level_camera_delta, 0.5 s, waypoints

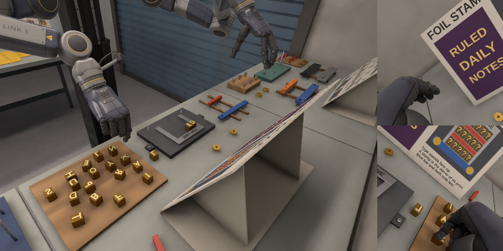R -169 378 465, 0 100 1, 75 0 -66, 15, tips 15 26 124, 15 68 126, 6 43 75, -10 40 66, -21 39 59. L 198 216 652, 0 100 0, -75 0 66, 96, tips 15 12 123, 21 -106 124, 4 -106 125, -13 -107 122, -28 -104 102. Base. Camera 1305, 3 59 81, 100 -5 0

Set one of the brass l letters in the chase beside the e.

R443520469500500500500t500500500i499500500m500500500r500500500l500500500 L500500500 B500500500
